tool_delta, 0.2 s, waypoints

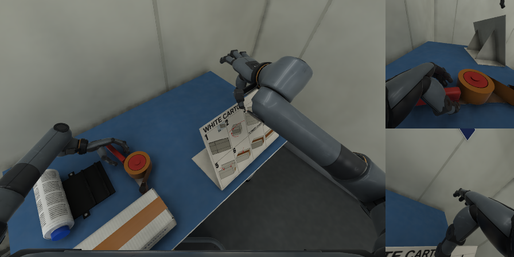R 131 335 451, -10 91 39, -24 -41 88, 96, tips 17 -37 106, 32 130 106, 6 131 107, -20 131 104. L -318 647 352, 61 72 -34, -55 7 -83, 52, tips 17 -12 123, 27 -81 124, 6 -81 124, -16 -81 121. Base. Head 0 52. Camera 1467, 0 78 62, 100 0 0

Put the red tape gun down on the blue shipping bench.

R500500500t500499499i500500499m500499500r500500500 L518499482500500500501t500501500i500500500m500500500r500500500 B500500500 E500501
